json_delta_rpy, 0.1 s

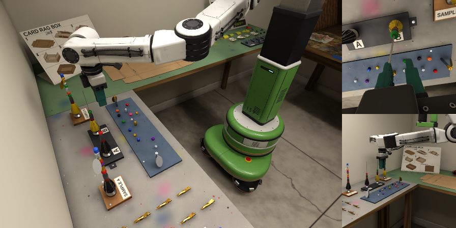R 915 -87 986, 0 0 -100, -1 -100 0, 24. Base. Camera 1029 573 1447, -42 -63 -65, -84 55 0

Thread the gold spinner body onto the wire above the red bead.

{"arm": {"position": {"x": -17.8, "y": 5.3, "z": -10.1}}}
